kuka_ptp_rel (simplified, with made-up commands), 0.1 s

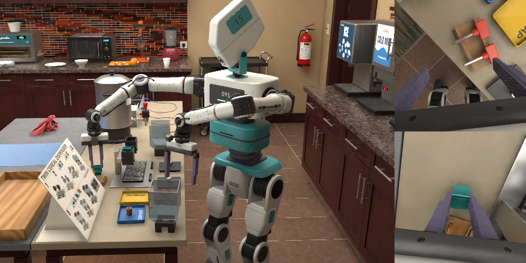R joints 94 57 -124 57 -70 66 -58, 511 -529 849, 1 0 -100, -81 59 0, 35. L joints 100 6 -111 95 92 -70 100, 426 -20 911, 11 2 -99, 20 -98 1, 128. Torso joints 398. Base. Camera 1633 1222 1713, -69 -65 -32, -69 73 0

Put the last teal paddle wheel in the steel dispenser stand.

R: PTP_REL {A1 0.83, A2 0.34, A3 0.02, A4 0.56, A5 -0.34, A6 0.65, A7 0.28}
R: GRIP(31.6)
